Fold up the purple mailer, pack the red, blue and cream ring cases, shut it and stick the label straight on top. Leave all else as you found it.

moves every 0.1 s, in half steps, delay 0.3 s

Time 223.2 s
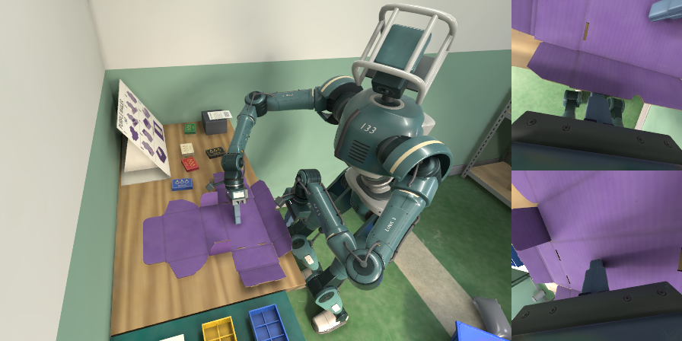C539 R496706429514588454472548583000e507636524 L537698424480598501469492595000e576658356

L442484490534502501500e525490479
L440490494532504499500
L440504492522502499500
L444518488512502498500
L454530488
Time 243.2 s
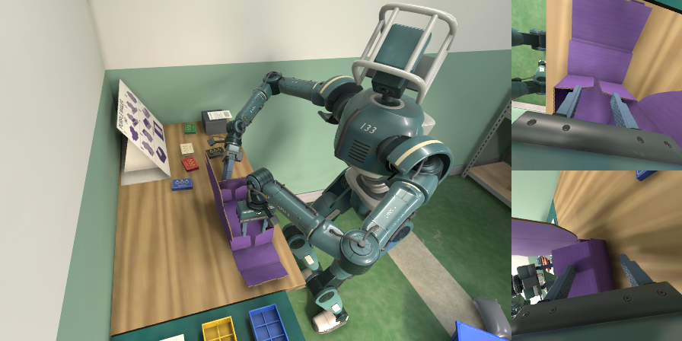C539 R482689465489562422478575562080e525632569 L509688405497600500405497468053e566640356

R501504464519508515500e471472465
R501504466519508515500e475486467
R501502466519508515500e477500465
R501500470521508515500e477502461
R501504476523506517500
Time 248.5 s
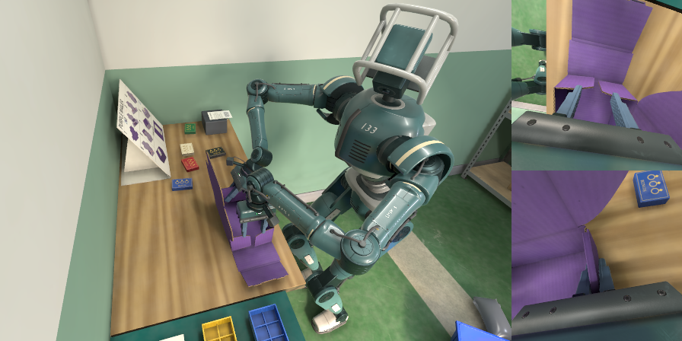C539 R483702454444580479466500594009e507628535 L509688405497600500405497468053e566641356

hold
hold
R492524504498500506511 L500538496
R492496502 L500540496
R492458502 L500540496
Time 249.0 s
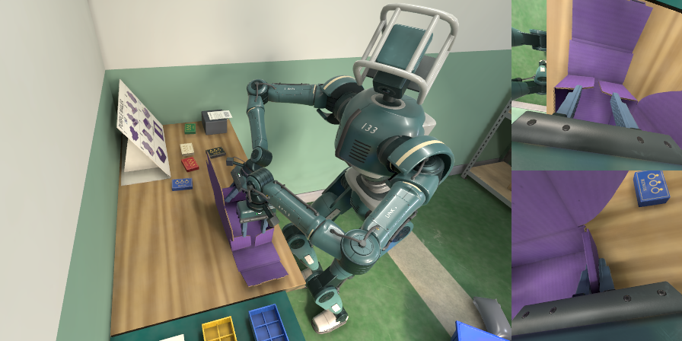C539 R483702454444580479466500594009e507629535 L509688405497600500405497468053e566641356

R492422500496498506500
R494410504496496498500e507444532 L500540496e502512504
R492418512494496490500e514446544 Le500508504
R489446524487496480500e522466561
R487474534483496471500
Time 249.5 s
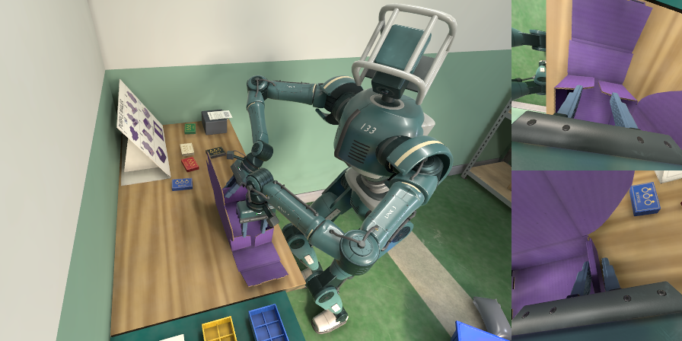C539 R483693455443579479465500594020e507624537 L509688405497600500405497468051e566641356

R485486539481494467500
R485486537481492469500
R485488537481494469500
R485486539481494467500
R485486537481494467500
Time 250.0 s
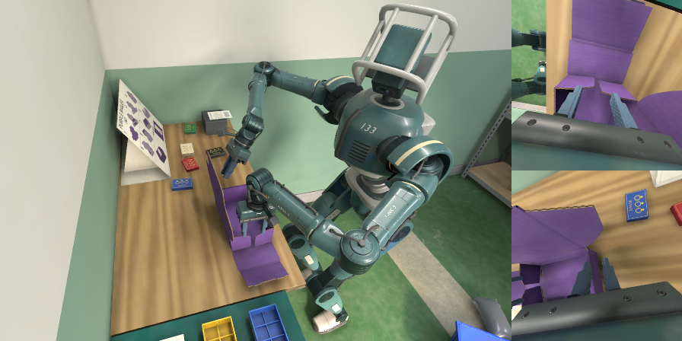C539 R480678464463586465464522591020e515616557 L509688405497600500405497468051e566640356

R481486533481494469500
R473488523481496469500
R462492513481498467500
R448498498481502467500
R435502484483506467500
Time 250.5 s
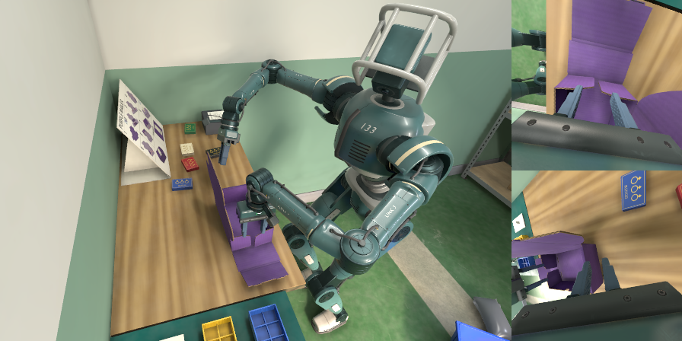C539 R477674473489585449469545583020e521618565 L509688405497600500405497468051e566640356

R429506476483508467500
R433506468483508469500
R464510455491506478500
R502510446498504488500e485498467
R527508457500502496500e500494500
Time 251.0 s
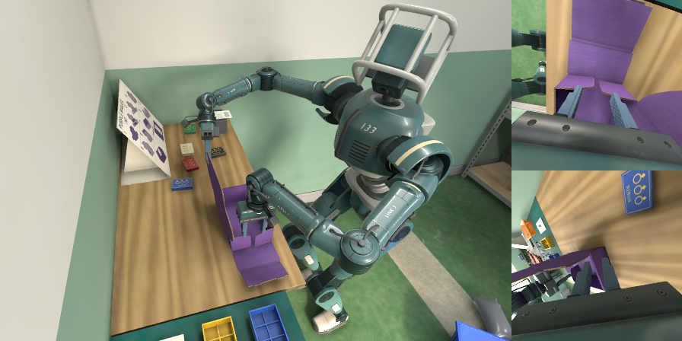C539 R463672472512575435489566574020e514624555 L509688405497600500405497468051e566640356

R535508481500498504500
R542508501498492510500
R548506510495490516500
R548510508493486522500
R548512500493482528500
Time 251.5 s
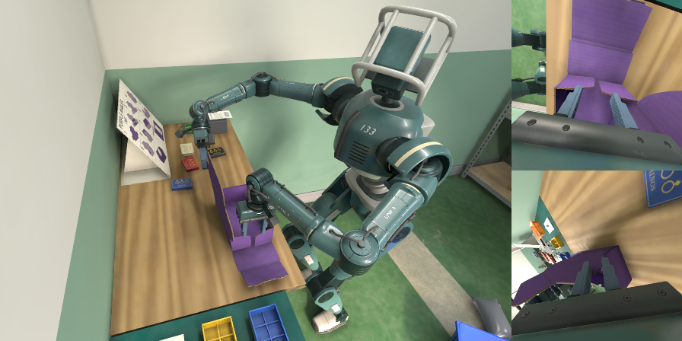C539 R465673462517570431497570571020e511625549 L509688405497600500405497469051e566641356

R548512488495480528500
R547510478497482524500
R541508467497486516500
R537506457498492506500e494494490
R524502449e483488475
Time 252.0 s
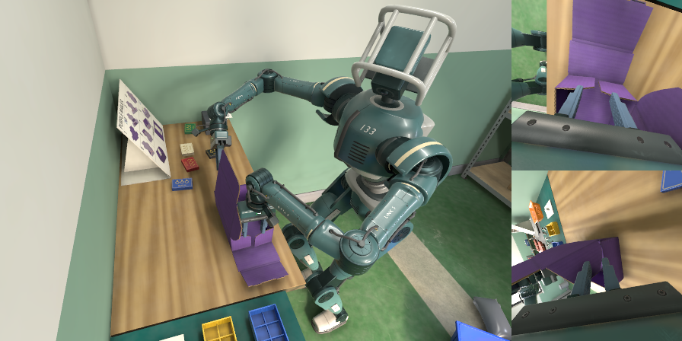C539 R479674463511569429471571564020e518626561 L509688405498600500405498469049e566641356

R512498448e479490467
R505500464e487500478
R498502486
R496504496
R492504502
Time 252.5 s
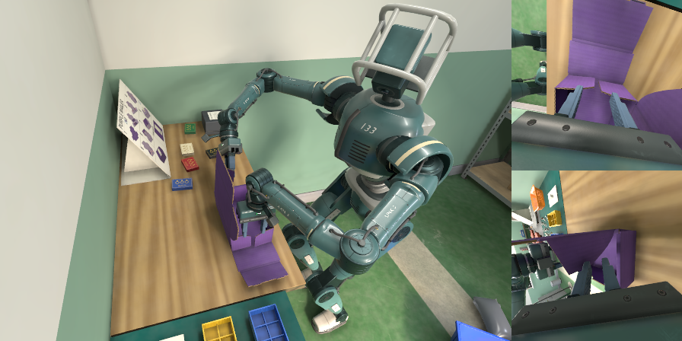C539 R488674452511569428462569561020e516625558 L509688405498600500405498469050e566640356

R483506527 L500540496
R470508553
R452506558500500500500
R441502544
R457500524
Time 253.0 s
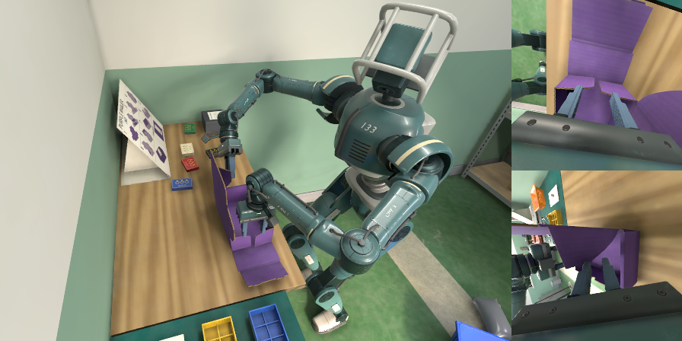C539 R487674453511569428462569561020e516625558 L509688405497600500405498469051e566640356

hold
hold
hold
hold
hold
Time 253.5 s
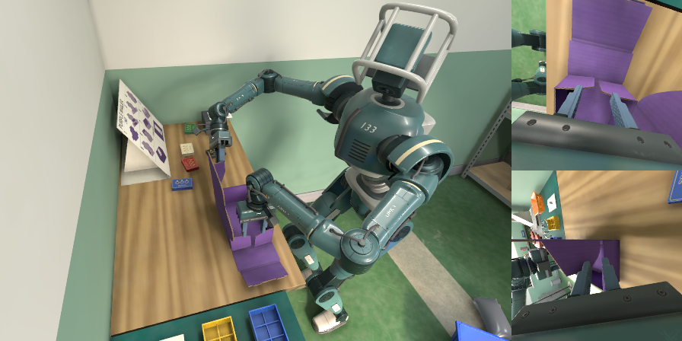C539 R478674463511569428462569561020e518627561 L509688405497600500405497469051e566640356

R496506496
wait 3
R516510511516502501480 L502498488502498494460
R537514525530506503500 L503464480502502494460
R545510528536506505500e508458514 L509458470504516500460e500486494
R547508528536506507500e504458506 L521474463506530504461e535486465
R544510510536506505500 L522494455508534506500
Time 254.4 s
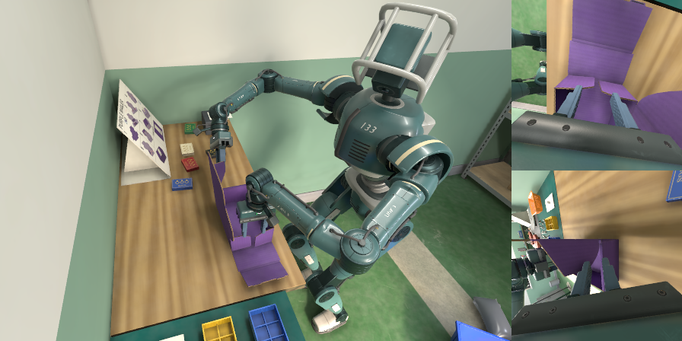C539 R479675464510572432462566564019e518626562 L510688404499600500405499468048e567639355

R542512487536506505500 L520498453508536506500
R538512453536504505500 L522500455506536506500
R533512425536504503500 L522500455506536504500
R531512411536504503500 L521502457506536504500
R531516411534504503500e463470357 L517504459504536506500
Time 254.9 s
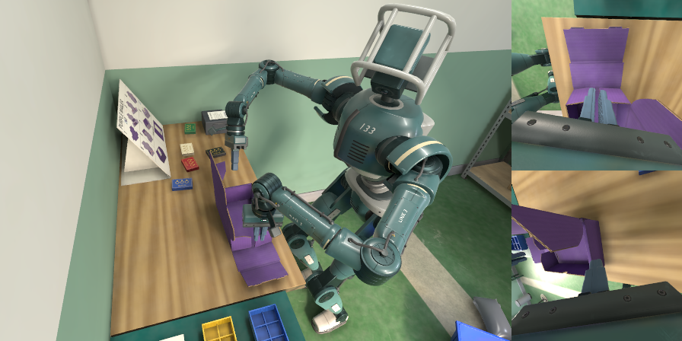C539 R491678468502591459463539584000e517616560 L514681393497600506400497493003e576637347

R524538429526504503500 L515508465504536506500
R516564449520502501500 L513512468502536506500
R505588472512500500500 L511516470500538506500
R498596486 L507516472500538506500
R496588496500500500500 L505518472500536506500
